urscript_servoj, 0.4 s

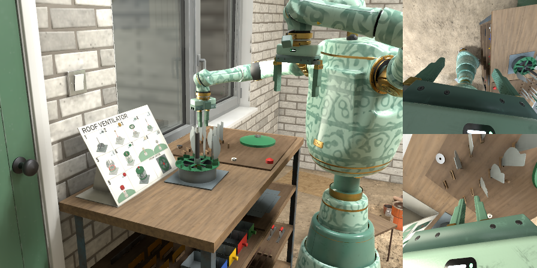R joints 51 71 -51 89 110 -106 -55, 436 -491 148, 0 -1 -100, -98 -21 0, 22. L joints 133 50 -105 102 -106 124 -147, 423 260 433, 0 0 -100, 43 -90 0, 110. Torso joints 407. Base. Camera 1009 1202 621, -30 -91 -28, -95 32 0
servoj([0.8895, 1.2413, -0.8895, 1.5542, 1.9219, -1.8423, -0.9576]) # right
rq_move(204) # right
servoj([2.3165, 0.8738, -1.8327, 1.7818, -1.8574, 2.1650, -2.5655]) # left
rq_move(0) # left
set_torso([0.407])
set_base([0.000, 0.000, 0.0000])

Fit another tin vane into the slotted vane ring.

servoj([0.7703, 1.3545, -0.8930, 1.6576, 1.8916, -1.6845, -1.0013]) # right
servoj([2.3159, 0.8729, -1.8330, 1.7802, -1.8575, 2.1648, -2.5662]) # left
set_base([0.000, 0.000, 0.0002])
